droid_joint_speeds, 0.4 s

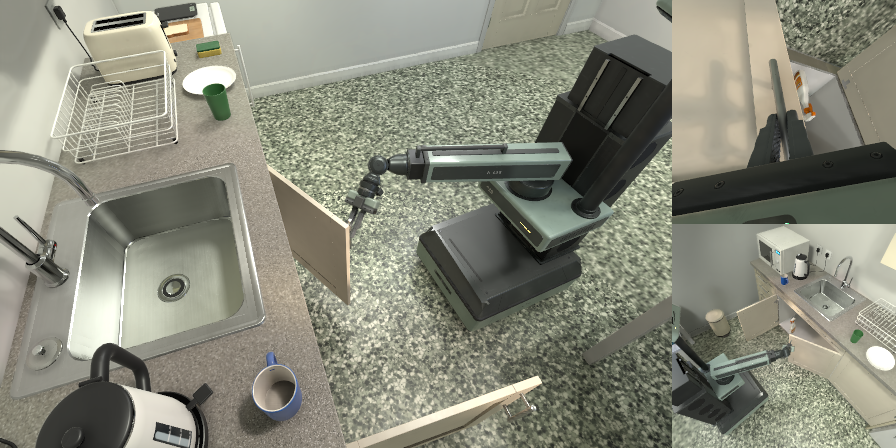R joints 23 28 42 -67 -67, 709 -106 446, 60 42 -68, -57 82 0, 12. Torso joints 288. Camera 1006 592 1473, -21 -58 -79, -92 38 -4

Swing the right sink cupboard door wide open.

[0.45, -0.043, 0.17, -0.61, -0.64, 1.00, 0.000]
